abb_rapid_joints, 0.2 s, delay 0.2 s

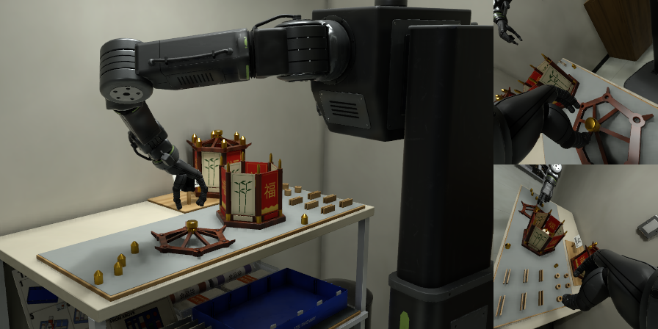R joints 97 66 -103 86 121 -57 -49, 545 -318 285, 0 0 -100, 51 86 0, 22, tips 12 16 104, 12 63 106, 5 36 62, -8 34 55, -18 33 50. L joints 84 56 -117 94 128 -41 -79, 457 215 114, 0 0 -100, 0 100 0, 43, tips 12 -11 104, 20 -67 105, 6 -67 105, -8 -34 55, -18 -33 50. Torso joints 822. Base. Camera -704 883 507, 79 -57 -22, -58 -81 0
T_ROB_R: MoveAbsJ [97.2,65.8,-103.3,86.1,120.6,-56.6,-49.1], vmax, fine, tool0;
T_ROB_R: g_MoveTo 21.6;
T_ROB_R: Set_thumb [12.0,15.7,104.3];
T_ROB_R: Set_index [12.4,63.4,105.6];
T_ROB_R: Set_middle [4.9,36.4,62.1];
T_ROB_R: Set_ring [-7.9,34.0,55.2];
T_ROB_R: Set_little [-18.1,33.0,50.4];
T_ROB_L: MoveAbsJ [83.6,55.9,-116.6,93.5,127.6,-41.5,-79.2], vmax, fine, tool0;
T_ROB_L: g_MoveTo 43.4;
T_ROB_L: Set_thumb [12.2,-11.3,104.2];
T_ROB_L: Set_index [19.7,-67.3,105.3];
T_ROB_L: Set_middle [5.5,-67.4,104.8];
T_ROB_L: Set_ring [-8.2,-33.8,55.4];
T_ROB_L: Set_little [-18.1,-32.6,50.1];
Set_torso [821.7];
Set_base [0.0,0.0,0.0];

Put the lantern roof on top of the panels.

T_ROB_R: MoveAbsJ [97.2,65.8,-103.3,86.2,120.6,-56.6,-49.1], vmax, fine, tool0;
T_ROB_R: g_MoveTo 21.3;
T_ROB_R: Set_thumb [12.2,15.3,104.3];
T_ROB_R: Set_index [12.1,62.8,105.2];
T_ROB_R: Set_middle [4.8,36.4,61.7];
T_ROB_R: Set_little [-18.0,33.1,50.4];
T_ROB_L: MoveAbsJ [76.0,52.3,-114.3,87.3,128.8,-39.1,-84.1], vmax, fine, tool0;
T_ROB_L: g_MoveTo 43.2;
T_ROB_L: Set_thumb [12.6,-11.7,104.1];
T_ROB_L: Set_index [19.6,-67.4,105.3];
T_ROB_L: Set_ring [-8.2,-33.8,55.5];
T_ROB_L: Set_little [-17.9,-32.6,50.2];
